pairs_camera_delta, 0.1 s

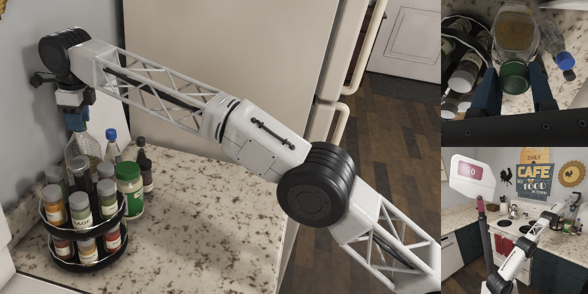R -368 -68 957, -9 81 58, 3 -58 82, 35. Camera 816, 9 -81 -58

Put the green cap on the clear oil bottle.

position x=+0 y=+2 z=+1 rotation rx=-2.2 ry=+19.5 rz=+13.8 grip=-10
